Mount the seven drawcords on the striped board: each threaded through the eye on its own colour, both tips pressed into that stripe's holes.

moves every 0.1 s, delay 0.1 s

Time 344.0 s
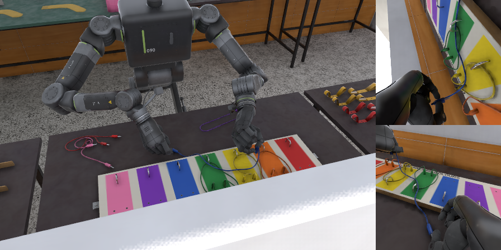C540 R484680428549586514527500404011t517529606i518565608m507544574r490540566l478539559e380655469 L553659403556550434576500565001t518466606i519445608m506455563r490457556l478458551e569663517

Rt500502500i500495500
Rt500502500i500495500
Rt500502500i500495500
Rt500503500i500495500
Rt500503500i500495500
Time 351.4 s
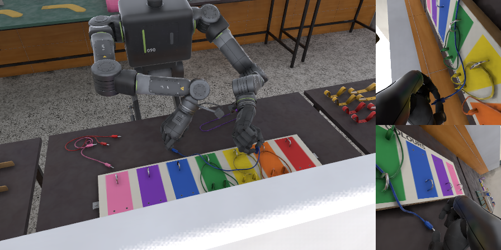C540 R487679431478596515445500417014t517527606i517567608m506544574r490541566l479539559e434623454 L553660403556550434576500565001t518466607i519445609m506455563r490457556l478458551e569662517

hold
R498508500t500501500e500498500
R496517499t500503499i500497499m500500499r500500499l500500499e500497500
R496520499500501500500t500502500i500498500m500500499r500500501l500501500e502496500
R498515500t500501500i500499500r500500501e503495501
R499508500t500503499i500497499m500500499r500500499l500500499e503496501
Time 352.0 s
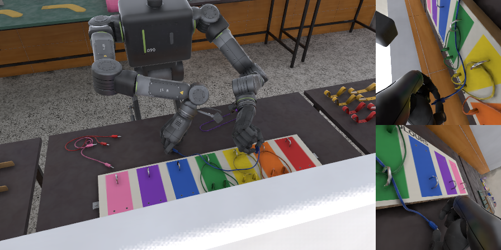C540 R486685431478596515444500417011t517529606i517566607m506544573r490540566l478539559e434622454 L553660403556550434576500565001t518466607i519445609m506455563r490457556l478458551e569663517

Rt500499500i500499500m500500501r500499500l501500500
Rt500501500i500498500m500500501r500500499
Rt500500501i500499501r500500501
R500499501t500504501i500496501l500500501
Rt500504500i500495500
Rt500504500i500495500
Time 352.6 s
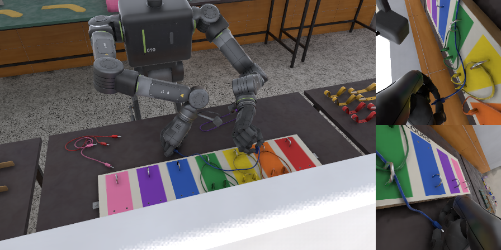C540 R486687430478596515444500417008t517530606i518563608m506543574r490540566l479539559e435621454 L553660403556550434576500565001t518466607i519445609m506455563r490457556l478458551e569662517

Ri501495500
Rt500502500i501495500
Rt500502500i501495500
Rt500503500i500499500
Rt500500499i500498498r500500499
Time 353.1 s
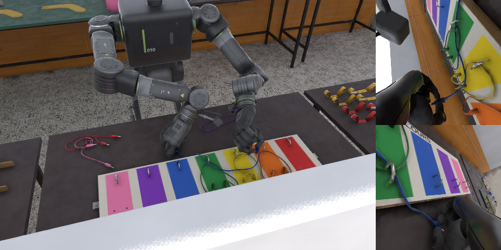C540 R486687430478596515444500417000t517535607i519556609m506543574r490540566l479539560e435621454 L553659403556550434576500565001t518466607i519445609m506455563r490457556l478458551e569662517

Rt501502498i501496497m500500498r500500497l500500498
Rt501504497i501493496m500500497l501500497
Rt501505497i501494497m500500497r500500497
Rt501507497i501494497m500500497r500500497l501501497
Rm500500497r500500497
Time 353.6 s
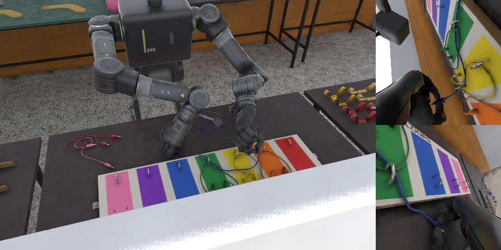C540 R487687430478596515444500417001t518534606i519556608m506544571r490540563l479539557e435621454 L553660403556550434576500565001t518466607i519445609m506455563r490457556l478458551e569662517

Rt500507497m500500497r500500497l500500498
Rm500500497r500500497l500500498
hold
Ri501493497m500500497r500501497l500501498
hold
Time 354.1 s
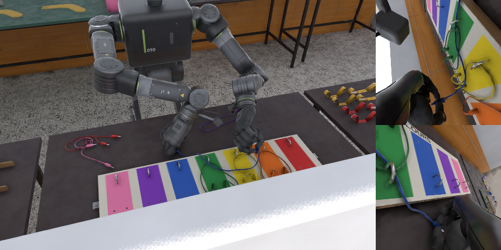C540 R487687430478596515444500417000t517534606i519556608m506544567r490540559l479540554e435621454 L553659403556550434576500565001t518466607i519445609m506455563r490457556l478458551e569662517

R498497500m500500497l500501498
R498496500499500499500
R498495500m500501498r500501499l500501499e499494499
R499492501e501488499
R499485500e501483500
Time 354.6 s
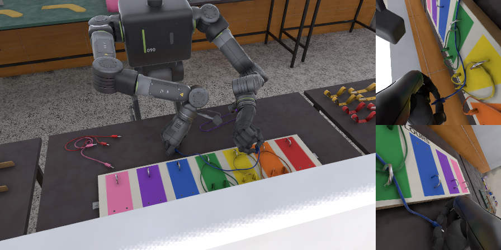C540 R486686430479597514444500417000t517534607i519556609m506544563r490541557l478541551e434620454 L553660403556550434576500565001t518466607i519445609m506455563r490457556l478458551e569662517

R500478499500497500500r499501499e500483500
R502475497500493500500e499484500
R506478495500488500500e499486500 L501499502
R509482491500484500500 L504497502
R511486489500481500500 L508496503
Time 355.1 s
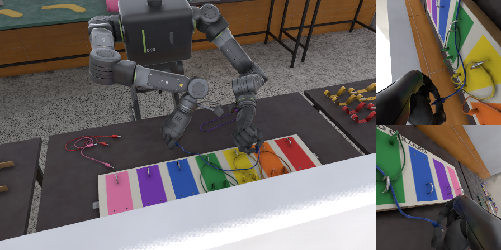C540 R488677429478597512451500413001t517534607i519556609m506545563r490542556l478542551e434612454 L554659403556550434576500565001t518466607i519445609m506455563r490457556l478458551e569662517

R511489488500480500500 L509496503
R511491487500479500500 L509496504
R511493486500479500500 L509496503t501494497i502507496
R511495484500479500500 L509496503
R512498482499480499500 L509496503
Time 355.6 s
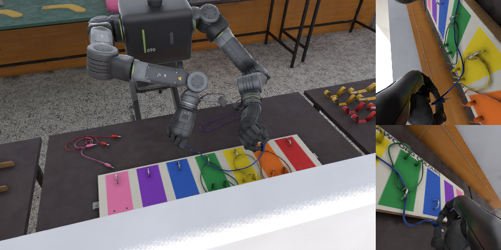C540 R494672421474597503488500401001t517534607i519556609m506545563r490542556l478542551e432608454 L559658405556550434576500565001t518466607i519445609m506455563r490457556l478458551e573661519

R512499480499480499500 L509496504
R511501480499480499500 L508496504
R509503481500482500500 L507496503501500499500
R506508485500486500500
R502512489500491499500
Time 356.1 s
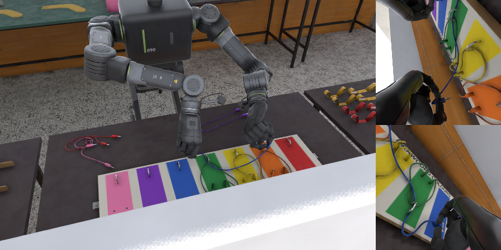C540 R500673411474596495521500402001t517534607i519556609m506545563r490542556l478542551e430610453 L563657406556550434576499565001t518466607i520445609m506455563r490457556l478458551e575659521

R498516493499495499500
R496514498
hold
hold
hold
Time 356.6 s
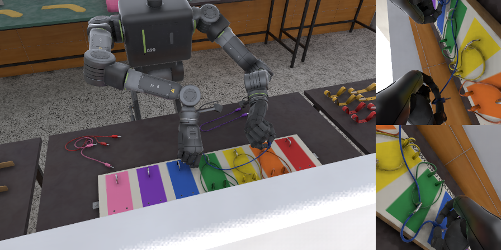C540 R500679408475597492527499404001t517534607i519556609m506545563r490542556l478542551e429613453 L563657406557550435576499565001t518466607i520445609m506455563r490457556l478458551e575659521

R492502499
R486505498501501500500
R485507498
R490507499t501505498i500495497
R494504500t500502499i500498499
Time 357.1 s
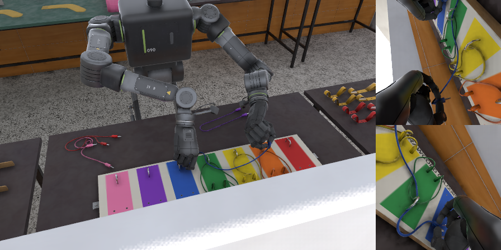C540 R496681408475597493527500404001t517534607i519556609m506545563r490542556l478542551e425614452 L563657406557550435576499565001t518466607i520445609m506455563r490457556l478458551e575659521

R497501500t500499500i500501500
hold
Rt500497500i500502500
Rt500497501i500503500
Rt500494500i499509500m500500502r500499501l500499501
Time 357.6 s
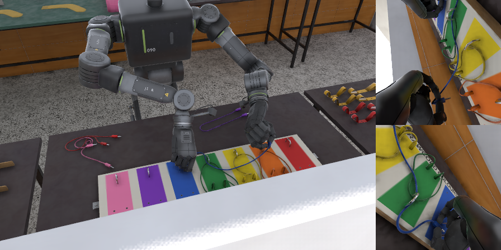C540 R495682407475597493527500404003t517532606i519557608m506545563r490542556l478542551e425615452 L563657406557550435576499565001t518466607i520445609m506455563r490457556l478458551e575659521

Rt500495500i499511500m500499506r501497503l500500503
Rt500498500i498510500r500498506l500499504
Rt501501500m500500506l501497504
R499498501m500500506l501498505
R500492501500500501500r500500502
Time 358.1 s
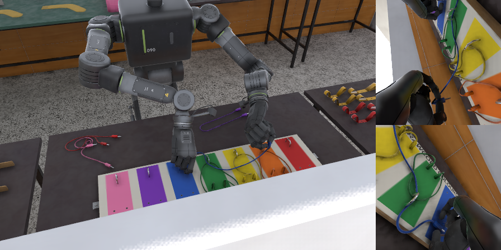C540 R495682407475597493526500404013t517528607i517568608m506544570r490540562l478539556e425615452 L563657406557550435576499565001t518466607i520445609m506455563r490457556l478458551e575659521

R502487502499500502500t500501500i500499500r500500502
R503487502498500506500i500497500m500500501r500500502l500500502
R503492502497500510500i501496500m500500501r500500502e521492504
R503496501496500515500r500500502
R503497501496500517500i500498500
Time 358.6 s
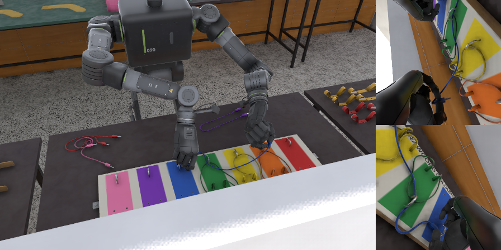C540 R496678408468594491526500404011t518529607i517566608m506543574r490540564l478539559e429612453 L563657406557550435576499565001t518466607i520445609m506455563r490457556l478458551e575659521

R502498502496500515500
R501498502497500512500
R500498502498500507500
R499499501
hold
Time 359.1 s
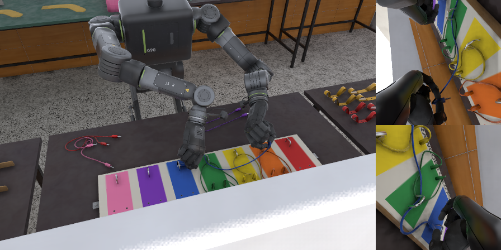C540 R497677408447584486526500404009t518530607i518565608m506544574r490540566l478539560e441612456 L563657406557550435576499565001t518466607i520445609m506455563r490457556l478458551e575659521

hold
hold
hold
R500507502
R500513502t500502500i500497500
R500511502500499500500t500504500i501495500
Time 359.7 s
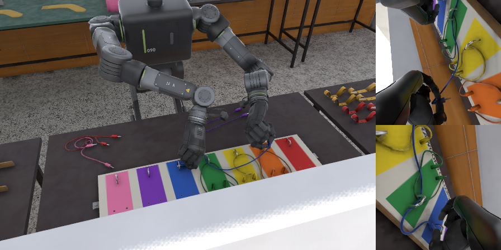C540 R497678408448584486526500404009t518530607i518565608m506544574r490540566l478539560e441612456 L563657406557550435576499565001t518466607i520445609m506455563r490457556l478458551e575659521

R499503501
Rt500503500i501495500
Rt500502500i500495500
Rt500502500i500495500
Rt500502500i500495500
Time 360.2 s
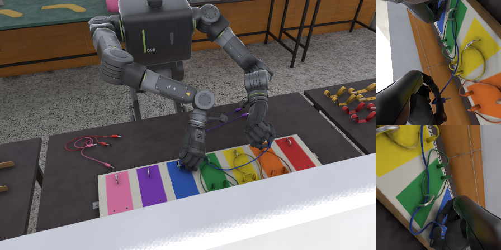C540 R497681408448584485527500404001t518534607i518557608m506544574r490540566l478539560e442614456 L563657406557550435576499565001t518466607i520445609m506455563r490457556l478458551e575659521

Rt500499499i500499499
Rt500501498i500497498m500500499r500500499l501500499
Rt501504497i501495497m500500497r500500497l501500497
Rt501506497i501495497
Rt501506497i501494497m500500497r500500497 Lt502494497
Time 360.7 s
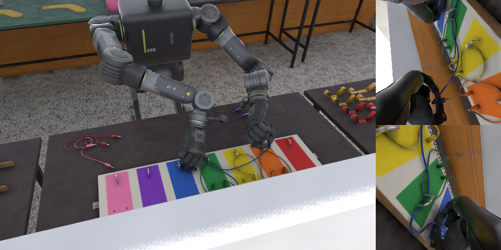C540 R497681408448584485527500404001t518534606i519556608m507544572r490540564l479539558e442614456 L563657406557550435576499565001t518466607i520445609m506455563r490457556l478458551e575659521

Rt501505498i501495498m500500497r500500497l501501497
Rt500503499i500497499m500500497
Rm500500497r500501498
Rm500500497l500501498
Rr500501499
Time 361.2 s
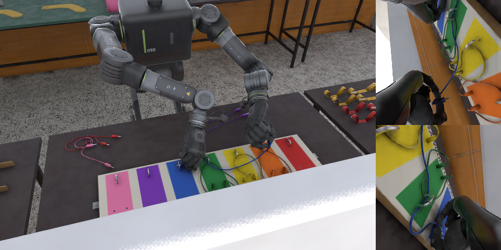C540 R497681408448584485527500404001t517534606i519556608m507544568r490540560l479540555e442614456 L563657406557550435576499565001t519466607i520445609m506455563r490457556l478458551e575659521

hold
R498500500
hold
hold
Rt501504498i501496498r500501500 L496500500
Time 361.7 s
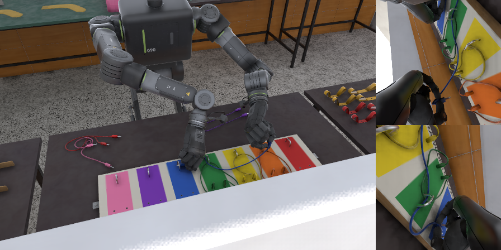C540 R497681408448584485527500404001t517534606i519556608m507544566r490541559l479541553e442614456 L563657406557550435576499565001t519466607i520445609m506455563r490457556l478458551e575659521

R498499500i501495497m500501499r500501499 L493500499499500500500
Rt501505498m500501498r500501498l500500499 L490501498
R497497500t501506498i501494497m500501498l500501498 L490500498
R495497499499501500500t501504498i501496498m500500498r499501498 L491501499
R493497498t501503499i501497499m499500500r499501500l501500500 L491500499
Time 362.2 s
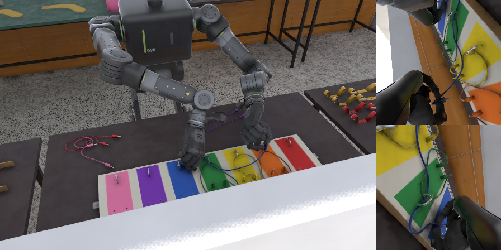C540 R496681408447584485527500404001t518534607i519555608m507545564r490542557l478542552e441614456 L560658405557550434576500565001t519466607i520445609m506455563r490457556l478458551e573661519

R490498499m500500501r500500501l500499501 L491501499
R489498500m500500502l500499502 L491500499
R489499500i500497498r500499501 L491501499
R491501500 L490501499
R494502500 L491501499
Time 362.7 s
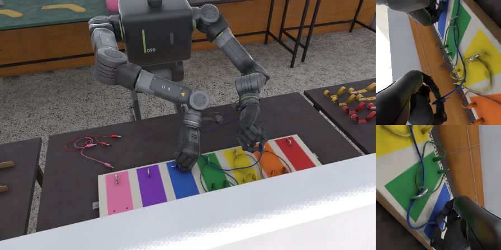C540 R492681407448584485526499404001t518534607i519555608m506545566r490541559l478541553e437613455 L556659404557550434576500565001t519466607i520445609m506455563r490457556l478458551e571662518

R497502500t500502499i501498499m500500501 L492500499
R497502500t499501500i500499500m500500501 L494500499
Rt500499500i500500501m500500499
Rt500498500i500501500m500500499
Rt500497501i500502500
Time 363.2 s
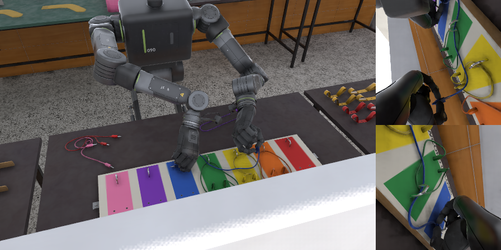C540 R492681407448584485526499404001t518534606i519556608m506545566r490541559l478541553e437614455 L554660404557550434576500565001t519466607i520445609m506455563r490457556l478458551e569662517

Rt500497501i500503500
Rt499493502i499509500m500500502r500500501l500500501
Rt498492501i498511500m500499505r500499504l501499503
Rt498492501i498510500m500500506r500499504l501498503
Ri498509501m500500505r500499505l501499504
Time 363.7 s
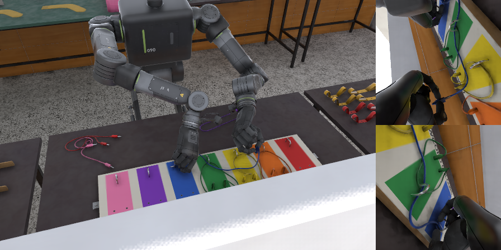C540 R492681407447584485527500404010t517528606i519561606m506544569r490541561l478540555e437614455 L554659404557550434576500565001t519466607i520445609m506455563r490457556l478458551e570662517

R498497499t500500501i498506502m500500505r500500504l500499504
R498487499t500502500i499501502m500499503l500500502
R498477500500500499500t501505498i501495500m500500499r500500499l500500499
R495474499502500493500t501506497i501493498m500500497r500500497l501500497
R492480499503500487500t501501500i500502501m500500501r500500501l500500501
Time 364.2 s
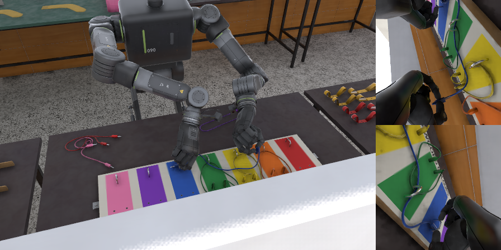C540 R492676407448584485527500404010t517528606i518563607m507544573r490540565l478539558e436612455 L554660403556550434576500565001t519466607i520445609m506455563r490457556l478458551e570662517

R490488499504500484500t500499501i499504502m500500502
R490494498505500482500i499505502r500500502l500500502
R489497498505500481500r500500501
R489498498505500481500t500499500
R489498499505500481500
